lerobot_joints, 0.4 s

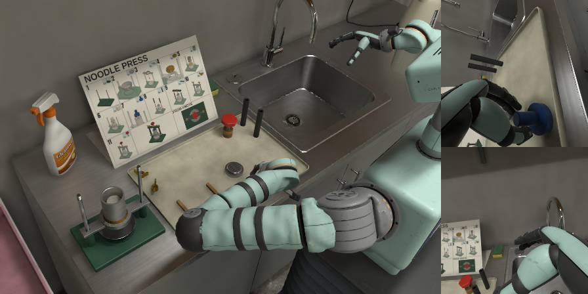R joints -15 92 36 136 -115 51 -98, 396 -274 344, 34 73 -60, 92 -40 3, 81, tips 13 -10 103, 18 89 104, 3 90 105. L joints 55 50 -78 135 44 -90 69, 362 88 50, 32 25 -92, -62 79 0, 28, tips 13 -19 105, 18 -59 106, 4 -60 105. Torso joints 339. Base. Camera -88 760 996, 47 -53 -71, -69 -72 8
{"right_j1.pos": -15.1, "right_j2.pos": 91.9, "right_j3.pos": 36.2, "right_j4.pos": 135.6, "right_j5.pos": -115.2, "right_j6.pos": 51.5, "right_j7.pos": -98.3, "right_grip.pos": 100, "right_thumb_x.pos": 12.6, "right_thumb_y.pos": -10.3, "right_thumb_z.pos": 103.3, "right_index_x.pos": 17.8, "right_index_y.pos": 89.0, "right_index_z.pos": 104.3, "right_middle_x.pos": 3.4, "right_middle_y.pos": 89.6, "right_middle_z.pos": 105.3, "left_j1.pos": 55.2, "left_j2.pos": 49.9, "left_j3.pos": -78.4, "left_j4.pos": 135.0, "left_j5.pos": 43.9, "left_j6.pos": -90.3, "left_j7.pos": 69.2, "left_grip.pos": 35, "left_thumb_x.pos": 12.6, "left_thumb_y.pos": -18.9, "left_thumb_z.pos": 104.5, "left_index_x.pos": 17.6, "left_index_y.pos": -59.1, "left_index_z.pos": 105.5, "left_middle_x.pos": 3.8, "left_middle_y.pos": -60.0, "left_middle_z.pos": 105.1, "t1.pos": 339.0, "forward.pos": 0.0, "left.pos": 0.0, "turn_left.pos": 0.0}

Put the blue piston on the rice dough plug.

{"right_j1.pos": -15.1, "right_j2.pos": 91.9, "right_j3.pos": 36.2, "right_j4.pos": 135.6, "right_j5.pos": -115.2, "right_j6.pos": 51.5, "right_j7.pos": -98.4, "right_grip.pos": 100, "right_thumb_x.pos": 12.6, "right_thumb_y.pos": -10.3, "right_thumb_z.pos": 103.3, "right_index_x.pos": 17.8, "right_index_y.pos": 89.0, "right_index_z.pos": 104.3, "right_middle_x.pos": 3.4, "right_middle_y.pos": 89.6, "right_middle_z.pos": 105.3, "left_j1.pos": 55.2, "left_j2.pos": 49.9, "left_j3.pos": -78.4, "left_j4.pos": 135.0, "left_j5.pos": 43.9, "left_j6.pos": -90.3, "left_j7.pos": 69.2, "left_grip.pos": 17, "left_thumb_x.pos": 12.7, "left_thumb_y.pos": -26.5, "left_thumb_z.pos": 104.5, "left_index_x.pos": 17.6, "left_index_y.pos": -52.2, "left_index_z.pos": 105.6, "left_middle_x.pos": 3.8, "left_middle_y.pos": -52.5, "left_middle_z.pos": 105.1, "t1.pos": 339.0, "forward.pos": 0.2, "left.pos": 0.0, "turn_left.pos": 0.0}
